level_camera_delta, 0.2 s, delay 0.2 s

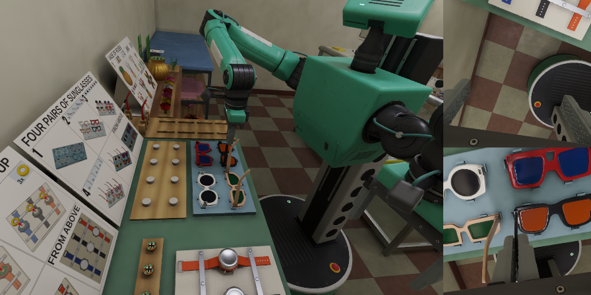R 73 408 644, 0 100 0, -12 0 99, 4. L 292 302 215, 0 100 0, -30 0 95, 110. Base. Camera 524, 6 57 82, 99 -11 0

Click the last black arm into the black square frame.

R499498501500500500511 L500499500500500500500 B500500500
